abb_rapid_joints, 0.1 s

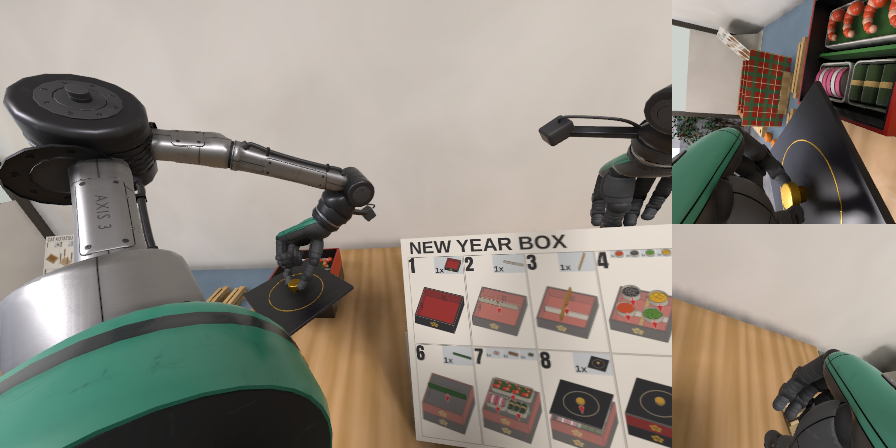R joints 120 -5 -93 49 81 -65 41, 657 136 237, 7 2 -100, 95 31 8, 18, tips 15 30 124, 20 63 125, 3 63 126, -13 63 122, -28 66 110. L joints 19 134 -18 122 112 -111 112, 235 456 181, -54 -21 -81, 36 -93 1, 9, tips 16 -31 124, 15 -65 125, 6 -45 62, -10 -43 56, -22 -42 51. Torso joints 187. Base. Head 57 17. Camera 141 80 448, 45 80 -39, 83 -54 -16
T_ROB_R: MoveAbsJ [119.5,-5.1,-93.3,49.3,81.1,-65.3,40.8], vmax, fine, tool0;
T_ROB_R: g_MoveTo 18.1;
T_ROB_R: Set_thumb [14.9,30.0,124.3];
T_ROB_R: Set_index [20.4,63.5,124.9];
T_ROB_R: Set_middle [3.4,62.8,125.7];
T_ROB_R: Set_ring [-13.0,63.4,121.7];
T_ROB_R: Set_little [-27.7,65.9,109.6];
T_ROB_L: MoveAbsJ [18.9,134.3,-18.2,121.9,111.9,-110.7,111.8], vmax, fine, tool0;
T_ROB_L: g_MoveTo 9.3;
T_ROB_L: Set_thumb [15.8,-30.7,124.1];
T_ROB_L: Set_index [15.2,-65.0,124.9];
T_ROB_L: Set_middle [6.4,-45.0,62.4];
T_ROB_L: Set_ring [-10.5,-42.6,56.0];
T_ROB_L: Set_little [-22.0,-41.5,51.2];
Set_torso [187.5];
Set_base [0.0,0.0,0.0];
Set_head [57.3,17.3];

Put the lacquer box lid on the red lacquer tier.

T_ROB_R: MoveAbsJ [119.7,-5.2,-93.3,49.3,81.1,-65.4,40.9], vmax, fine, tool0;
T_ROB_R: g_MoveTo 18.0;
T_ROB_R: Set_thumb [14.8,29.8,124.5];
T_ROB_R: Set_little [-27.6,66.0,109.6];
T_ROB_L: MoveAbsJ [18.0,135.5,-18.6,119.1,104.2,-106.9,99.8], vmax, fine, tool0;
T_ROB_L: g_MoveTo 0.0;
T_ROB_L: Set_thumb [17.2,-49.0,118.1];
T_ROB_L: Set_index [18.8,-47.2,119.0];
T_ROB_L: Set_middle [6.4,-45.0,62.3];
T_ROB_L: Set_ring [-10.7,-42.8,55.7];
T_ROB_L: Set_little [-21.3,-40.7,51.8];
